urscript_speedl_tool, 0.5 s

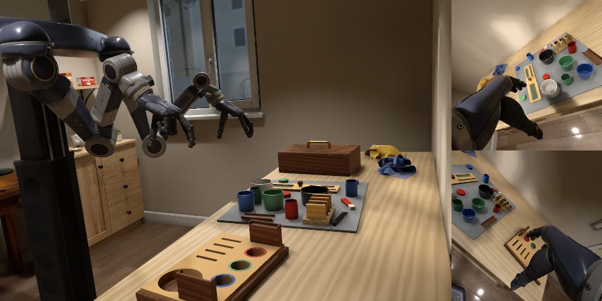R -160 147 991, 0 100 0, 96 0 -27, 96, tips 15 -12 123, 24 105 124, 6 106 125, -10 40 67, -22 39 60. L 15 200 1411, 0 100 0, -96 0 27, 96, tips 15 12 123, 21 -106 124, 4 -106 125, -13 -107 122, -28 -104 102. Base. Camera 432, -2 18 98, 100 9 0

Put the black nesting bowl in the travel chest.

speedl(in_tool([0.001, 0.000, 0.000, 0.00, 0.00, 0.00]), a=5) # right
rq_move(0) # right
set_thumb([0.000, 0.000, 0.000]) # right
set_index([0.000, 0.000, 0.000]) # right
set_middle([0.000, 0.000, 0.000]) # right
set_ring([0.000, 0.000, 0.000]) # right
set_little([0.000, 0.000, 0.000]) # right
speedl(in_tool([-0.001, 0.000, 0.000, 0.00, 0.00, 0.00]), a=5) # left
rq_move(0) # left
set_thumb([0.000, 0.000, 0.000]) # left
set_index([0.000, 0.000, 0.000]) # left
set_middle([0.000, 0.000, 0.000]) # left
set_ring([0.000, 0.000, 0.000]) # left
set_little([0.000, 0.000, 0.000]) # left
set_base([0.126, 0.136, 0.552])
